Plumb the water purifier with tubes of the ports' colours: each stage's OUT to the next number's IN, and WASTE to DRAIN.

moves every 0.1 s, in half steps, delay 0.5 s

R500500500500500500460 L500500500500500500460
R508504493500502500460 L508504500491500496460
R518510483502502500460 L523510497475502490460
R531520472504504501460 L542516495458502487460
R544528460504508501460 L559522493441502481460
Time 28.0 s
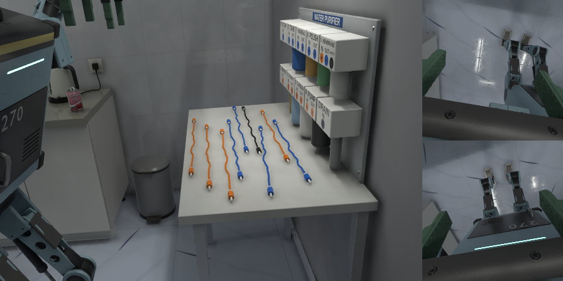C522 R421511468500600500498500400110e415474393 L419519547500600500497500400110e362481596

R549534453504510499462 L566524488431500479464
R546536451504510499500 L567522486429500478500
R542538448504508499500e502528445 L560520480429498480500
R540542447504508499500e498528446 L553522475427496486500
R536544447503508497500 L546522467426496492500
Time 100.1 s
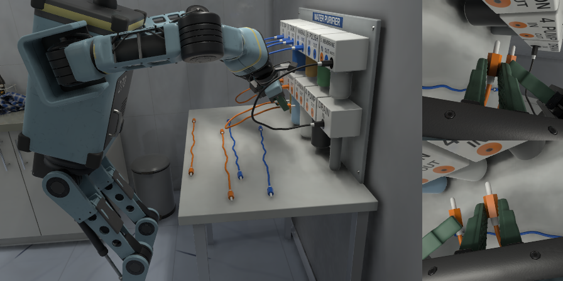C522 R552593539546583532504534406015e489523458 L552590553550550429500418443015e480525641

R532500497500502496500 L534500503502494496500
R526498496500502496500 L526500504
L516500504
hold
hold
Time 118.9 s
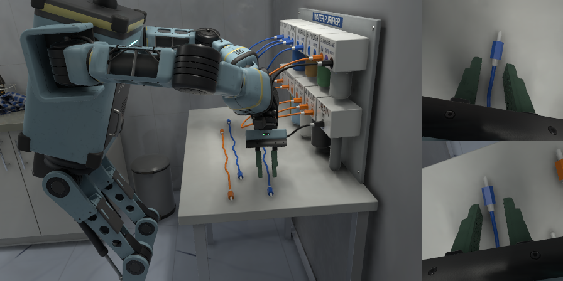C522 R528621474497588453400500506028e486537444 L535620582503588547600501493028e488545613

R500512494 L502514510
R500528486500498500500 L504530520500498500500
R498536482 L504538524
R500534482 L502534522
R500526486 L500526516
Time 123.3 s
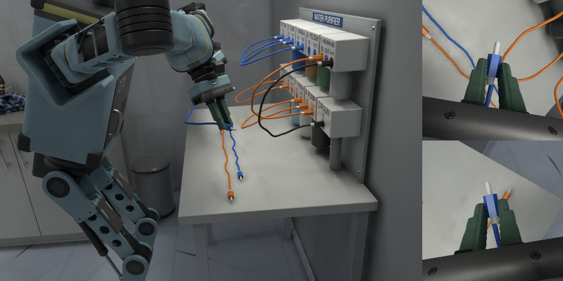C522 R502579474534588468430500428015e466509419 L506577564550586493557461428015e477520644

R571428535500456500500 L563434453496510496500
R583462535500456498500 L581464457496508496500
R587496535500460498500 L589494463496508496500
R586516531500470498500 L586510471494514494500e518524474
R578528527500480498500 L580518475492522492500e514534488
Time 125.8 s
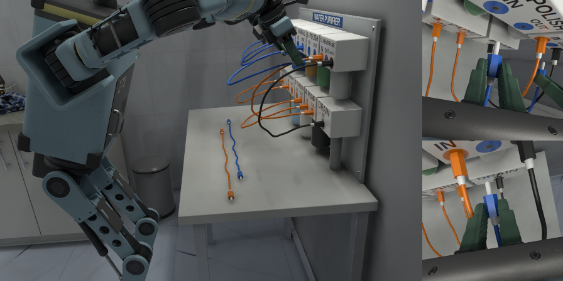C522 R553549498547588502504500400015e477504437 L552545534549569447501438422015e485521627

R514498500 L514498500
R522500500500500498500 L522500502500498498500
R528500500500500496500 L532502505500496496500
R522500498 L526502504
hold
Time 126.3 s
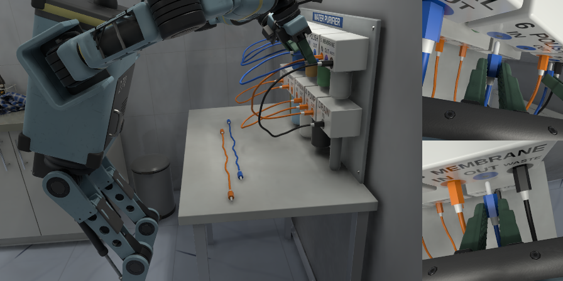C522 R561549495547588503505500400015e479506440 L560546536549569447501439421015e486522625

L514500504
hold
R512500498500502496500 L514500504
R520500496500502494500 L524500508500494496500
R530498494500502492500e502498506 L538500513498492494500
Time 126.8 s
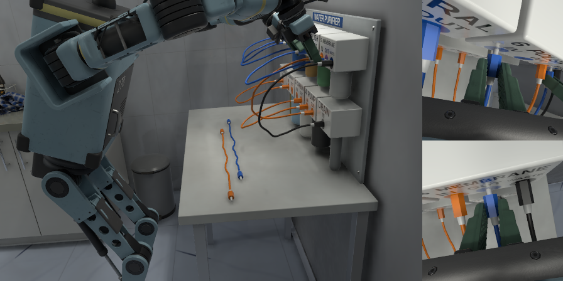C522 R565549496547588503506500400015e481507443 L563546536550569447501439421015e487523622

R536498495500502492500e502498508 L546500515498490494500
R542498493500504490500e502496508 L552500517500490492500
R542500493500504488500 L552500517500490490500
R536500493500502488500 L548502515498490490500
R532500493500502490500 L542502515498492492500
R532500495500502494500 L540500515500494494500
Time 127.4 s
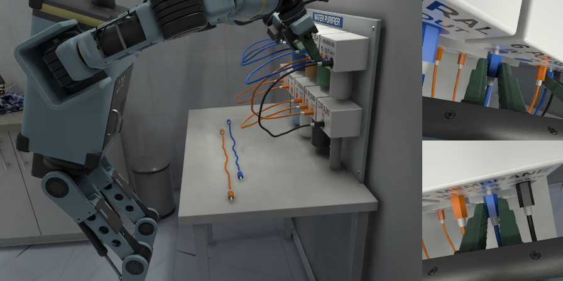C522 R565549496548588503506500400015e481507444 L564546536550569448502438421015e487523621

R530500494
hold
hold
R516500496500500496500 L520500508500496498500
R502500498500500500500 L502500500500500500500
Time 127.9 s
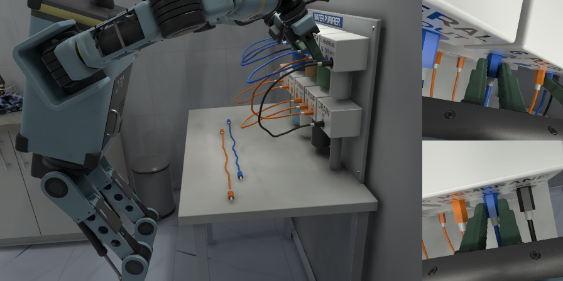C522 R566549496550587503505501400015e481506444 L565546536552568448503438421015e487523620

R500500500 L498498500
R500500500500500500510 L498500500500500500510
hold
hold
hold
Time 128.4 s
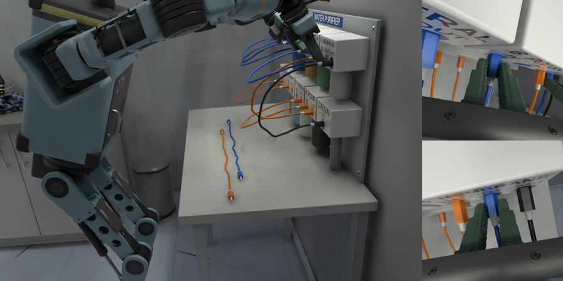C522 R566548496549587503505501400015e481506444 L565546536551569448503439421015e487523620

R496496500 L498496502
R482480498 L484482512
R466460497500500500503 L466468521500500500503
R448450495500504500500 L448462527500496502500
R434452493500508500500 L434468523502492504500
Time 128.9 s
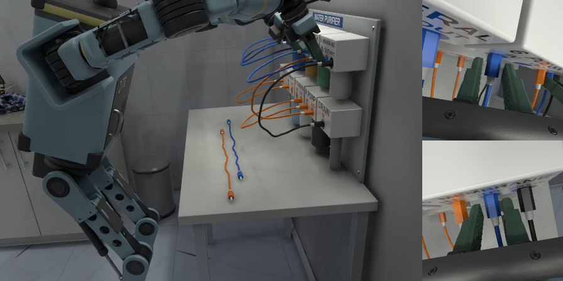C522 R566549496549587503505501400025e481506443 L565546536551569448503439421025e487522621

R416462485500516500500 L416484511506484506500
R400476478500524502500 L400500502508474510500e480452522
R388500476500532502500 L390516508512466514500e482450512
R386524476500538502500 L386530524514460516500
R390544478500542502500e470490472 L389542536514456516500
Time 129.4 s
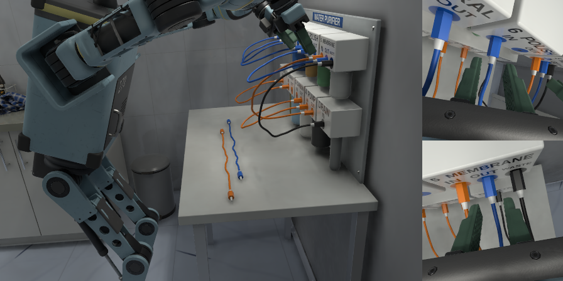C522 R558540495549587502503501400028e477502439 L556540541552569450505439421028e485519628

R396556480500544502500e478492480 L395548544514454516500
R406572480500546502500e492502488 L403560550516452518500
R416586479500546502500e504512496 L413572553516452520500
R430598475500548502500e516522504 L427588553516454520500
R444606475500550502500e526530508 L441600553516454520500
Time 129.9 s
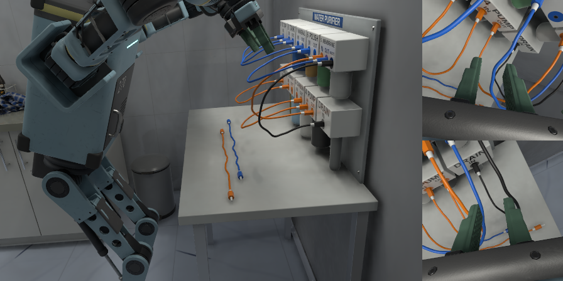C522 R530539489548587489476501403028e467496428 L528543545555579472534449421028e480509634

R458610475502552502500e532538513 L455608551516454518500
R468614475502550502500e536548517 L465612547514456516500
R474618474500548502500e538554517 L471614546514458516500
R480618476500548502500 L477612546514458516500
R484618476500548500500 L481614546512460516500
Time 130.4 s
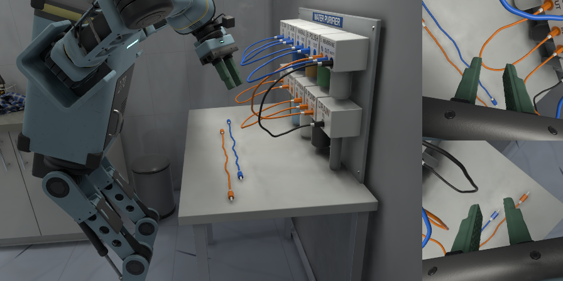C522 R507561483539587470438501422028e465498425 L505562559546588507572467439028e479506632

R488616478502548500500 L485612544512460514500
R494612480502546500500 L493606538512462514500e508564486
R502604484500542500500 L500594530512466512500
R508582490500532500500e516548518 L508572522510474510500
R512556494500522500500e510532516 L510550514506482506500
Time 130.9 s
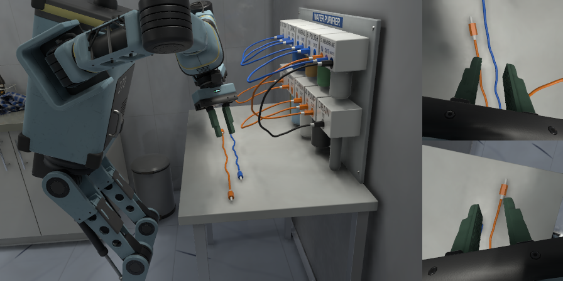C522 R499592476520588457409500458028e475511429 L497592571524591533594486470028e485520627

R510528498500512500500e504516506 L508526506502490502500
Re502506502
hold
hold
R500500500
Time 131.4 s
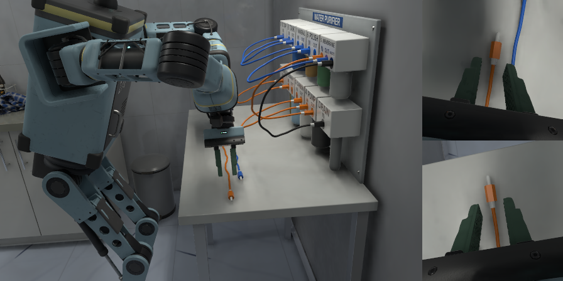C522 R500620472502588453400500496028e481531434 L497618580500588547600500501028e487538623

hold
R500510496502500500494 L502508504500500500494
R500524488502498500500 L504526514
R500534480 L504536520500500502500
R502534480 L502536520
R500528484 L500528516
